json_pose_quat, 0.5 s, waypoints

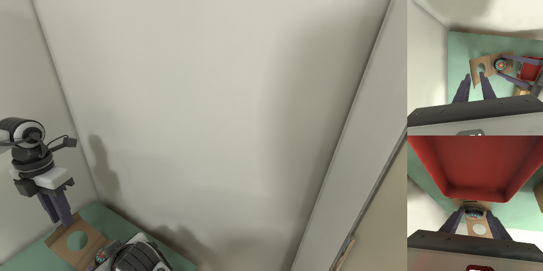R 516 196 20, 53 50 -69, -68 73 0, 69. L 576 302 129, 0 1 -100, -45 -89 0, 28. Base. Camera 160 -15 570, 87 -15 -46, -16 -99 0
{"right": {"position": [0.516, 0.196, 0.020], "rotation": [0.368, -0.338, 0.854, 0.146], "gripper": 0.069}, "left": {"position": [0.576, 0.302, 0.129], "rotation": [0.003, -0.973, 0.230, 0.002], "gripper": 0.028}, "base": [0.000, 0.000, 0.000]}

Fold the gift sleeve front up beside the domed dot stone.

{"right": {"position": [0.529, 0.205, 0.022], "rotation": [0.362, -0.341, 0.855, 0.146], "gripper": 0.076}, "left": {"position": [0.584, 0.317, 0.142], "rotation": [0.018, -0.973, 0.230, -0.001], "gripper": 0.001}}
